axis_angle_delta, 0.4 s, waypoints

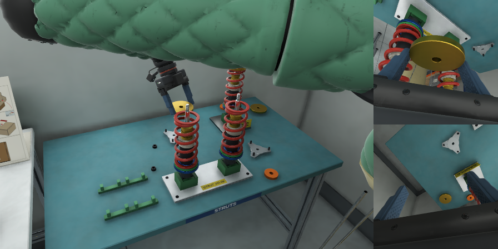R 627 -73 380, 0 0 -100, 25 97 0, 106. L 673 348 257, -43 -25 -87, 50 -87 0, 86. Camera -136 605 744, 79 -27 -55, -31 -95 2

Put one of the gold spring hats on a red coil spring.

right position: 0.0 0.0 0.1
left position: -4.7 0.9 11.1; rotation: -0.40 0.91 -0.11 0.4; gripper: 7.6
